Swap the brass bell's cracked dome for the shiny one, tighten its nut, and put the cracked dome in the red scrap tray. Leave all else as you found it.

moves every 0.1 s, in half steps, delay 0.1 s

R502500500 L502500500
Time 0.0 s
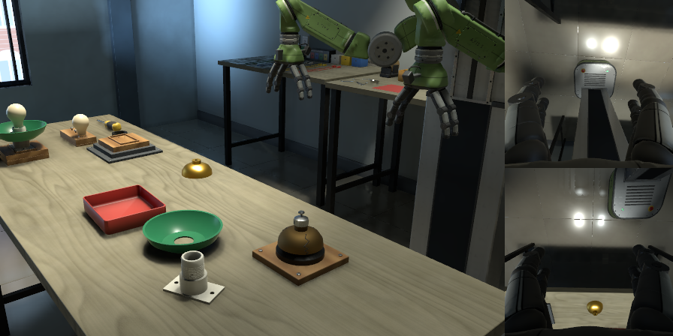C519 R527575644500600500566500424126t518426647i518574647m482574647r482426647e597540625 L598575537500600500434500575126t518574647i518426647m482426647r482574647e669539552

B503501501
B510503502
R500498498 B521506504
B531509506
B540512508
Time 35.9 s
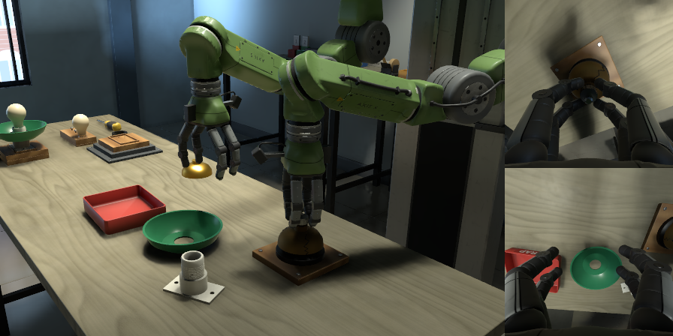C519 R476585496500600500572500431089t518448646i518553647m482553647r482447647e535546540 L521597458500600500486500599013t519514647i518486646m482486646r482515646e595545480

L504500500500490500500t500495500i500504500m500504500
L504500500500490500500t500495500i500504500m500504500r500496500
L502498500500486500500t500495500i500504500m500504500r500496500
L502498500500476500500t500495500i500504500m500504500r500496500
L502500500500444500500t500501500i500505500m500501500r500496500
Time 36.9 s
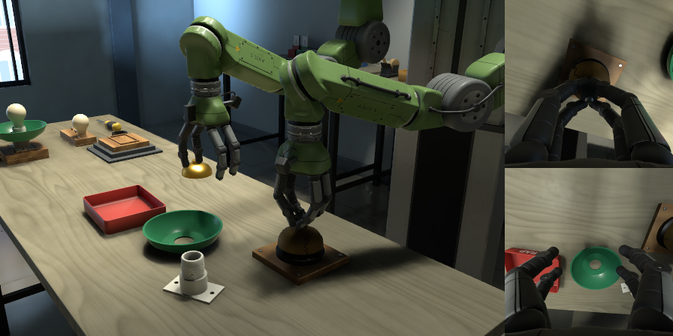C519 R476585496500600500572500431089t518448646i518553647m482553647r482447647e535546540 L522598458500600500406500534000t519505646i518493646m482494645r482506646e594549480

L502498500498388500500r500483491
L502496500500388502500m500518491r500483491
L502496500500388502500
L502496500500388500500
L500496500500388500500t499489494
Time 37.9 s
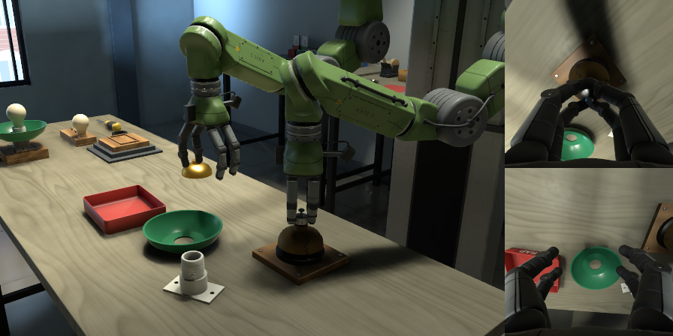C519 R476585496500600500572500431089t518448646i518553647m482553647r482447647e535546540 L522598459500600500505500400000t519502645i518496645m482496645r482505645e593556479

L502496500500388502500
L502496500500388502500
L504496500500388502500
L504496500500388500500
L502496500500388500500
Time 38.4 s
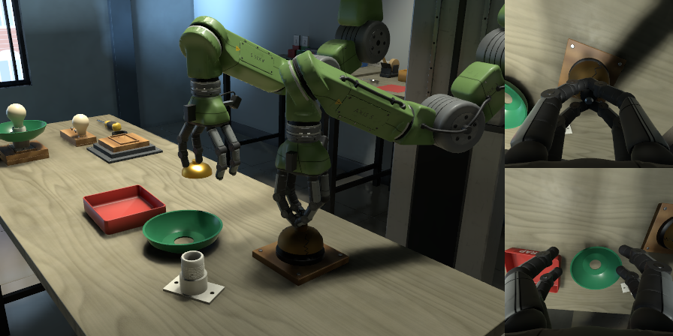C519 R476586496500600500572500431089t518448646i518553647m482553647r482447647e535546540 L521598458500600500593500463000t519502645i518496645m482498644r482504645e592559479

L502494500500388502500
L504494500500388502500
L504494500500388500500
L504494500500388500500
L502494500500394502500
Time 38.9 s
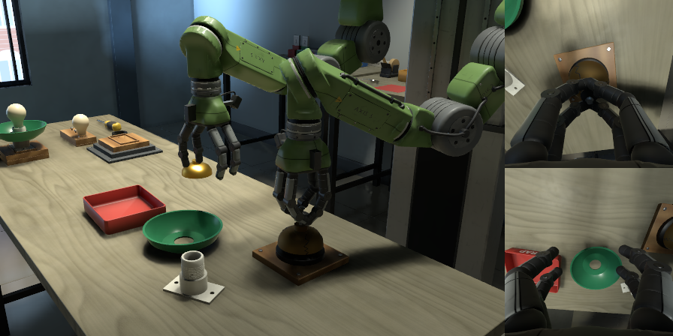C519 R476585496500600500572500431089t518448646i518553647m482553647r482447647e535546540 L522596458500600500585500552000t519502645i518496645m482498644r482504645e591560479

L502496500500434500500
L502498500500476500500
hold
hold
R513498491 L504484500t499490495i500515492m500513493r500485493
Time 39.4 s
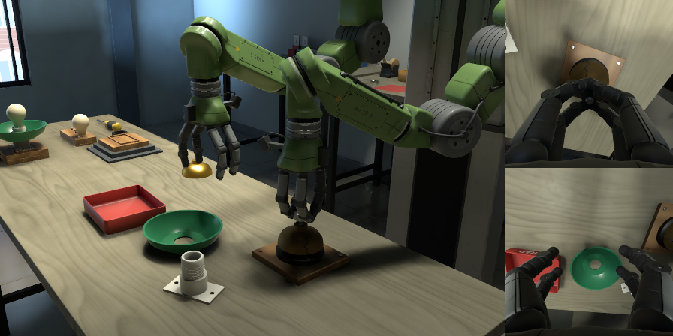C519 R476585496500600500572500431089t518448646i518553647m482553647r482447647e535546540 L521596458500600500558500582000t519502645i518496645m482498644r482504645e591561479

R527500479 L506468497t499492496i500513494m500511495r500488494
R546502465 L519458478t499493497i500511495m500509496r500489495
R562502453 L537458458i500510495m500508496r500490495
R573502442 L554472436t499494497i500510495m500508496
R578504435 L563488421i500509496m500507497r500491496
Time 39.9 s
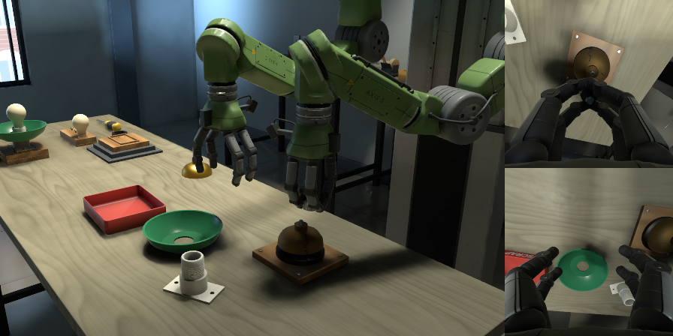C519 R489586486500600500572500431089t518448646i518553647m482553647r482447647e540548538 L528588450500600500558500581000t520501645i518496645m482498644r482505645e595553476

R578506433 L568496413
R578504433 L566498413r500492496
R578504435 L566498415t499495498m500506497
R578506436 L566498417i500508496r500492497
R578512438 L563496423
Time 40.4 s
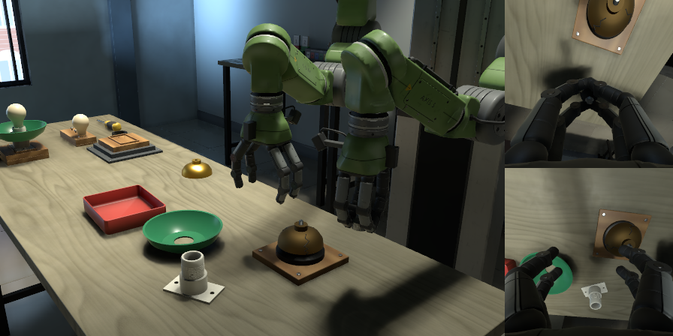C519 R507588470500600501572501431089t518448646i518553647m482553647r482447647e544550534 L544587430499600500558500581000t520501645i518496646m482498645r482505645e603553472

R573522442 L556498432
R553548458 L542498448
R529570475 L526498467
R511568491498500500500 L512498485
R502554500
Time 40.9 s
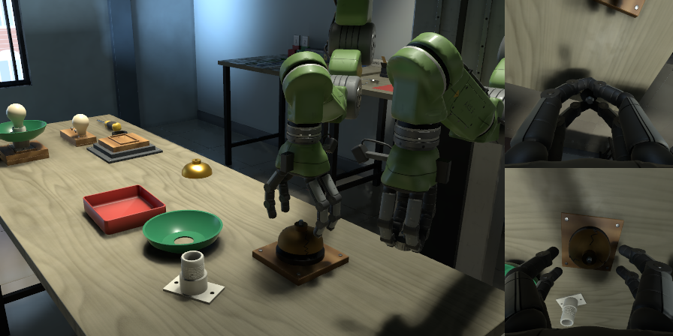C519 R522600458500600501572501431089t518448646i518553647m482553647r482447647e547556528 L556587415500600500558500581000t520501646i518495645m482498645r482505646e607552467

R499538506 L502498504
R499526506
R500514504
Re500470502 Le507460507
hold
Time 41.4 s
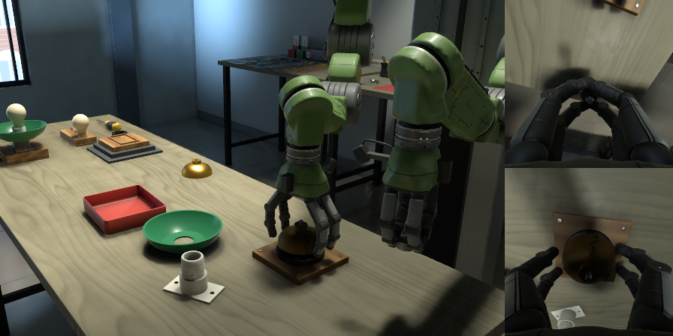C519 R521608458500600500572500431089t518448646i518553647m482553647r482447647e548560529 L556587415500600500558500581000t520501646i518495645m482498645r482505646e607552467

R502498502
hold
hold
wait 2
L500498504
R500498504
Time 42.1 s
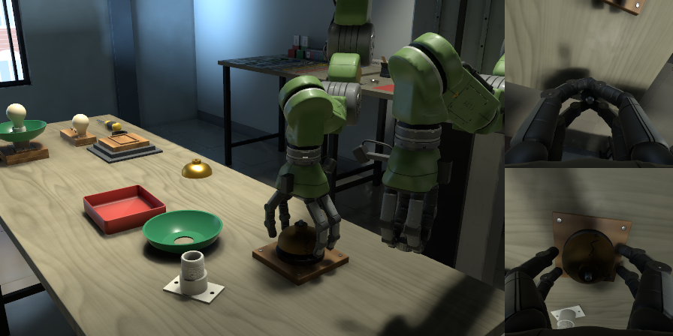C519 R521608458500600500572500431089t518448646i518553647m482553647r482447647e548560529 L556587415500600500558500581000t520501646i518495645m482498645r482505646e608547468

L500498504
hold
R500500502
hold
Rt500505500i500495500m500495500r500505500
hold
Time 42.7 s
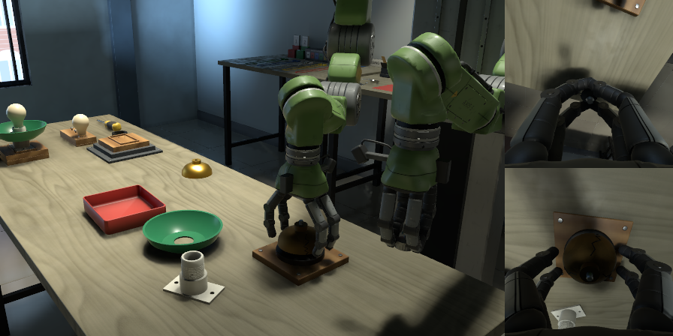C519 R521608459500600500572500431089t518448646i518553647m482553647r482447647e548560530 L556587415500600500558500581000t520501646i518495645m482498645r482505646e608547468

Ri500495500m500495500r500505500
Rt500502500i500495500m500495500r500505500
Ri500495500m500495500r500505500
Rt500502500i500495500m500495500r500505500
Rt500503500i500499500m500495500r500505500
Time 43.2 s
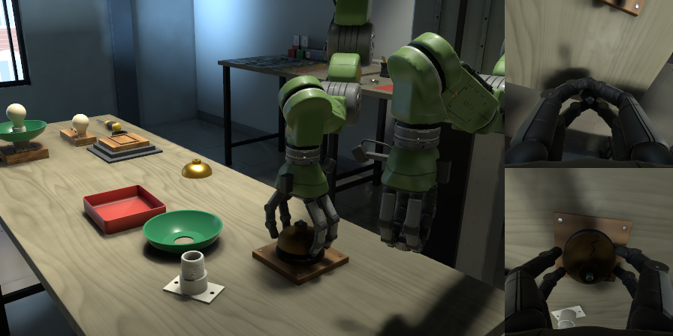C519 R521608459500600500572500431077t518453646i518546647m482545647r482455647e548560530 L556587415500600500558500581000t520501646i518495645m482498645r482505646e608547468

Rt500503500m500495500r500501500
Rt500504500m500500501r500499500
Rt500505500m500501500
Rt500501500i500498500m500498500r500502500
Rt500506500i500489500m500488499r500511500
Rt500511499i500481498m500480497r500519498
Rt500515498i500477497m500476496r500523497
R502490502r500522497
